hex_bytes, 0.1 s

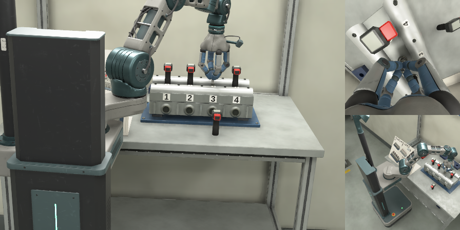R 172 496 1867, 0 100 0, -98 0 -22, 3, tips 0 -11 156, 12 0 156, 0 11 156, -11 0 156. Base. Camera 660, 1 33 94, 100 -4 0

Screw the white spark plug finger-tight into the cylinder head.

8008008007FD7FEA9CFFF80080B7EC7FF8007F38007F37F380D8007F3800800800
